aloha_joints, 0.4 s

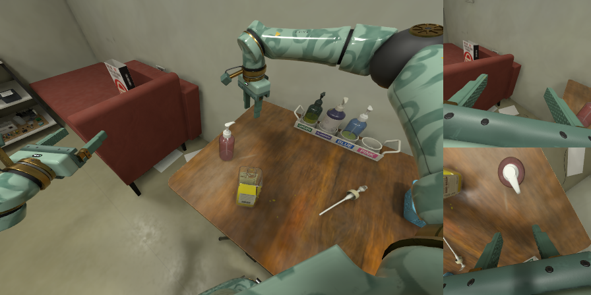R joints 114 40 -107 80 -118 106 89, 583 -292 221, 1 -12 -99, 100 10 0, 52. L joints 72 67 -80 122 -8 -35 -79, 588 215 260, 90 -41 -13, -42 -91 -2, 100. Torso joints 272. Base. Head -20 48. Camera 168 -27 555, 63 -23 -74, -34 -94 0
[1.250, 1.177, -1.389, 2.138, -0.132, -0.613, -1.383, 0.91, 1.988, 0.697, -1.866, 1.390, -2.053, 1.856, 1.546, 0.48, 0.272, 0.000, 0.000, 0.000, -0.349, 0.837]

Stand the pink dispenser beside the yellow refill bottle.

[1.250, 1.177, -1.389, 2.139, -0.131, -0.613, -1.383, 0.91, 1.911, 0.556, -1.755, 1.321, -1.997, 1.839, 1.767, 0.48, 0.272, 0.000, 0.000, 0.000, -0.347, 0.837]
